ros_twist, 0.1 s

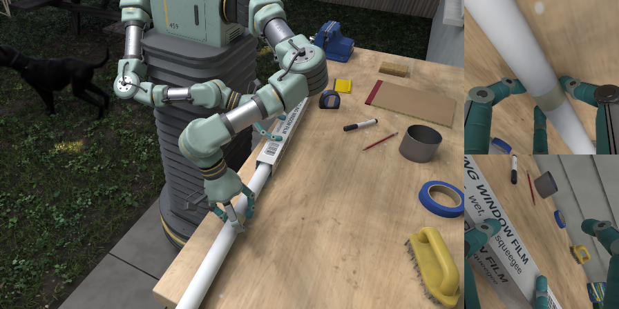R 150 392 92, -28 93 -25, 80 37 48, 112, tips 0 -65 146, 55 32 146, -55 32 147. L 521 437 34, -2 41 -91, 10 -90 -41, 43, tips 0 33 147, 23 -15 145, -23 -16 146. Camera 972 668 693, -66 -37 -66, -49 87 1

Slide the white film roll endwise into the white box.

right_twist: {linear: {x: 0.000, y: 0.000, z: 0.000}, angular: {x: 0.00, y: 0.00, z: 0.00}}
right_gripper: {position: 0.114}
right_thumb: {thumb_x: 0.000, thumb_y: 0.000, thumb_z: 0.000}
right_index: {index_x: 0.000, index_y: 0.000, index_z: 0.000}
right_middle: {middle_x: 0.000, middle_y: 0.000, middle_z: 0.000}
left_twist: {linear: {x: -0.169, y: -0.016, z: -0.012}, angular: {x: -0.41, y: -0.03, z: -0.01}}
left_gripper: {position: 0.028}
left_thumb: {thumb_x: 0.000, thumb_y: 0.000, thumb_z: 0.000}
left_index: {index_x: 0.000, index_y: 0.000, index_z: 0.000}
left_middle: {middle_x: 0.000, middle_y: 0.000, middle_z: 0.000}
